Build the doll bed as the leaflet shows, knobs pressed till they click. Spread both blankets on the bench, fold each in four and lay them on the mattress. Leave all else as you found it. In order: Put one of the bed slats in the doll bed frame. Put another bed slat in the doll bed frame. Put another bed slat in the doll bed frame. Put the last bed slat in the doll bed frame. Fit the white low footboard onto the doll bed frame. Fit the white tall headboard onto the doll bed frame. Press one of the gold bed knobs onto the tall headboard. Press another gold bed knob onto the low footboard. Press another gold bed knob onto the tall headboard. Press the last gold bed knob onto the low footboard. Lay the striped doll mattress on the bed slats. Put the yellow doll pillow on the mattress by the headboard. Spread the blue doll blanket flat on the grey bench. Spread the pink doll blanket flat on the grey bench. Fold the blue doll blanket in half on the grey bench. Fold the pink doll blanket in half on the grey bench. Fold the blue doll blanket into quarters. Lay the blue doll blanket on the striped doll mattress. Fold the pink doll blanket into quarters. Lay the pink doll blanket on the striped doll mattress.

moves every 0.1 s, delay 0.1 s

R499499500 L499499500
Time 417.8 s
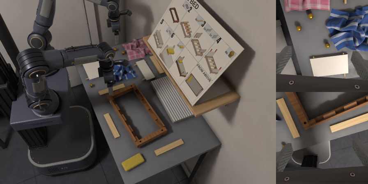C554 R467760452500600500520500402110e407674409 L470765548500600500520500402110e396679554

R500499500500500499500
R502498499501499497500
R504495498502497493500
R507492497503496489500
R509491496504496486500
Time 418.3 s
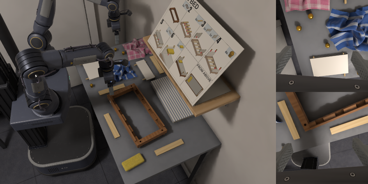C554 R469759452507600502522500403110e403674408 L470765548500600500520500402110e396679554

R511491496505495486500
R511490496505495485500
R511489496504495485500
R511489496504495485500
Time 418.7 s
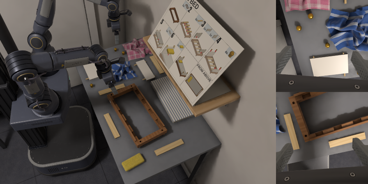C554 R474755450526596510529502404110e395673404 L470765548500600500520500402110e396679554

R511489496504495485500
R510489497505495485500
R509489497505495486500
R507491497504496488500
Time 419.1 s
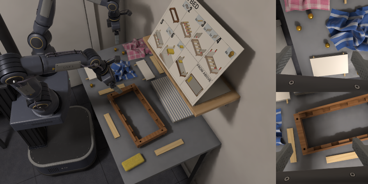C554 R478751449544588518536501407110e387673401 L470765548500600500520500402110e396679554

R505494498502497491500
R503496499
hold
hold
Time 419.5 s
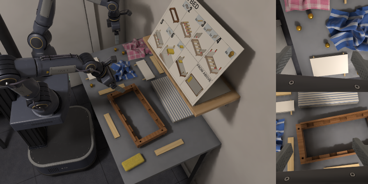C554 R480749448552582522540500408110e385673400 L470765548500600500520500402110e396679554

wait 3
R498499500
hold
R498499500501500499500
hold
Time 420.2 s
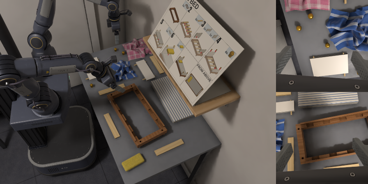C554 R480749448552582522540500408110e385673400 L470765548500600500520500402110e396679554

R499499500500500500500
R499499500
R500497500501500499500
R501494500502500496500
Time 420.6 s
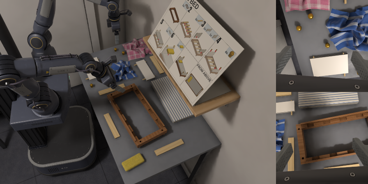C554 R480749448553582523540500408110e384674400 L470765548500600500520500402110e396679554

R503487500503500492500
R506480500504500488500
R508475500506500486500
R508473500507500484500
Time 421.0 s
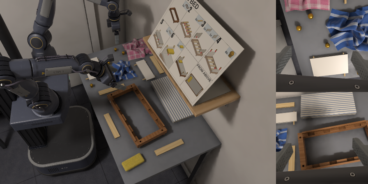C554 R482743448562573527540500408110e381674399 L470765548500600500520500402110e396679554

R509472500507500484500
R509471500507500483500
R508471500507500483500
R508471500507500483500
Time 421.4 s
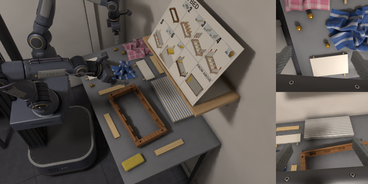C554 R486732449577554533540500408110e374675397 L470765548500600500520500402110e396679554

R507471500507500484500
R507472500507500484500
R505477500505500487500
R503484500503500491500
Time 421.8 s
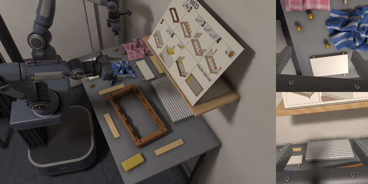C554 R490720449587531538540500408110e371676397 L470765548500600500520500402110e396679554

R502490500502500495500
hold
hold
hold
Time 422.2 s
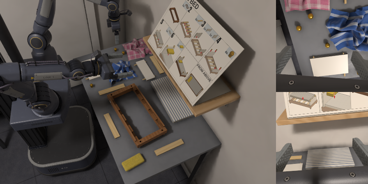C554 R491717449589526538540500408110e371676397 L470765548500600500520500402110e396679554

R497502498499499501500
R496505497498497502497
R495508496496496504500
R495511496495495505500
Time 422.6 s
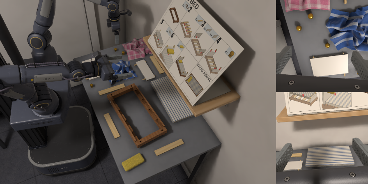C554 R490719448586530541543499410110e371678392 L470765548500600500520500402110e396679554

R495512495495494505500
R493515494495493506495
R491519493493492508500
R490523492491490510500
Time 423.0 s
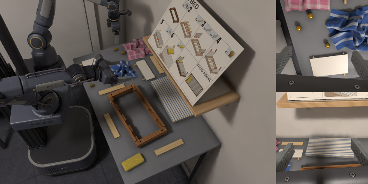C554 R487726445579541546552495414104e374685380 L470765548500600500520500402110e396679554

R489524491490489511500
R489524490491489511495
R488523490491489511500
R488524491491489511500
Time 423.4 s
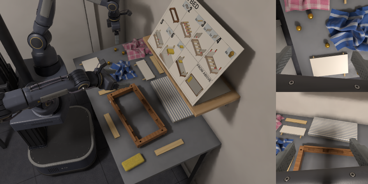C554 R484735441566556550564494423099e378691373 L470765548500600500520500402110e396679554

R488523491490489511500
R488523490490489510495e514508492
R488523489490489510500
R489523488491489510500
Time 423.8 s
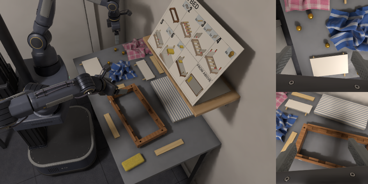C554 R479746437546573550577494437094e385695368 L470765548500600500520500402110e396679554

R488523489490489511500
R489522489490489510495
R490521490490488508500
R491520492490487506496
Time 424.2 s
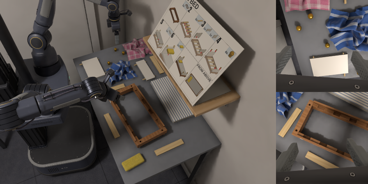C554 R475755432528585545587498451089e391696368 L470765548500600500520500402110e396679554

R492519494491486504500
R493518495491486502496
R494518495491485501500
R495517496491485500496
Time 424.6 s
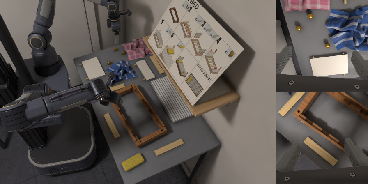C554 R472764430515591538595496470081e397697368 L470765548500600500520500402110e396679554

R496516496491485500500
R495517496490485500496
R495517496491485500500
R495517496491485500496
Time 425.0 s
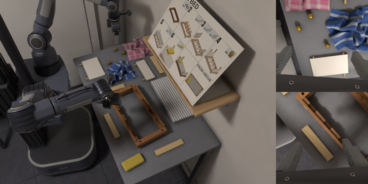C554 R471770428509595530599494489073e402699368 L470765548500600500520500402110e396679554

R495516496491485500500
R495517496491484500496
R496516495491485500500
R496516495491485500496
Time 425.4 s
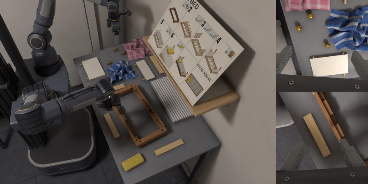C554 R470778426503598518599495515065e409702368 L470765548500600500520500402110e396679554

R496516495491485500500
R496516495491485500496
R496515496492485500500
R497513496493487500500
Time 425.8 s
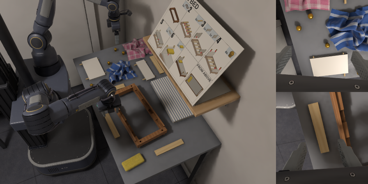C554 R468785424500600506593498537057e414704368 L470765548500600500520500402110e396679554

R497510497494491500500
R498505499496495500500
hold
R499499500
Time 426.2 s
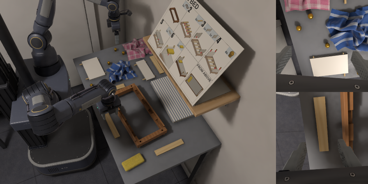C554 R468788423500600500589501545057e417705369 L470765548500600500520500402110e396679554

R499499500
hold
R499502501500500499497
R499508501
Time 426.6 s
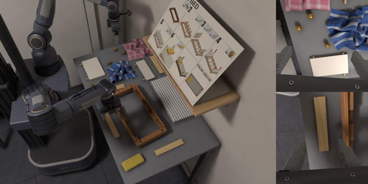C554 R468788423500600500589500545057e417705369 L470765548500600500520500402110e396679554

R499518501
R499530502501500500492
R498537502501500500492
R498539501
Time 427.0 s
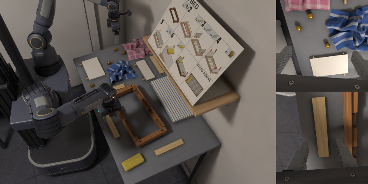C554 R468800423500600501589500545046e422711367 L470765548500600500520500402110e396679554

R498535501
R499531501e513528493
R499524501e510528492
R499517501
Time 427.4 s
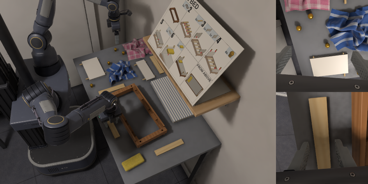C554 R468812424500600501589500545046e426719366 L470765548500600500520500402110e396679554

R499508500
R499503500
hold
hold
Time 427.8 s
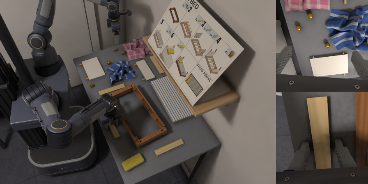C554 R468815424500600501589500545046e428724364 L470765548500600500520500402110e396679554

hold
hold
hold
R500498501
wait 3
R499499500500500500495
hold
R499500500500500500495
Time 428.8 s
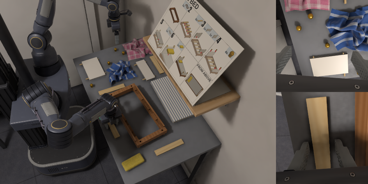C554 R468815424500600501589500545046e428724364 L470765548500600500520500402110e396679554

R499500500500500500495
hold
hold
R499499500500500499495
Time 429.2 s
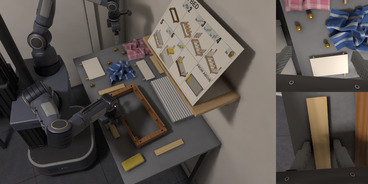C554 R468815424500600501589500545038e428724364 L470765548500600500520500402110e396679554

R499499501500500499495
hold
R500499500500500500495
hold
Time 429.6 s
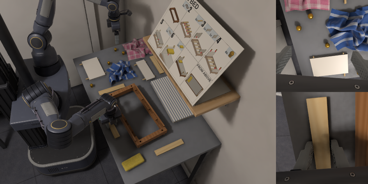C554 R468815424501600501589499545029e428724364 L470765548500600500520500402110e396679554

R499499500500500500495
hold
R499499501500500500495
hold
R499499500500500500504
hold
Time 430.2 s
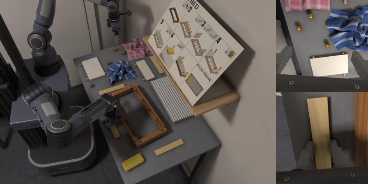C554 R468815424500600501589499545029e428724364 L470765548500600500520500402110e396679554

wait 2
R499493500
R499484500
R499471501
R500462501500501500500
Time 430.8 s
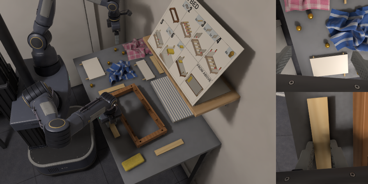C554 R468809424501600501589499545029e426720364 L470765548500600500520500402110e396679554

R502462501500504500500
R505468501500507500500
R509480501500511500500
R512488502500515500500
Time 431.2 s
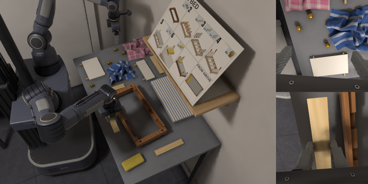C554 R470796424501600501593499536029e422713366 L470765548500600500520500402110e396679554

R513494503500517500500
R514496503500518500500
R514496502500518500500
R514496502500518500500
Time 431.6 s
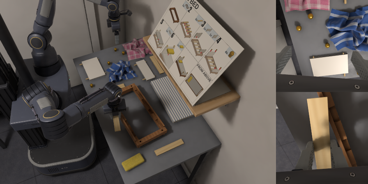C554 R476794425500600501599499512029e426712369 L470765548500600500520500402110e396679554

R514495503500518500500
R513496503500518500500e511505505
R513496503500518500500e511510502
R514496503500518500500e511509503
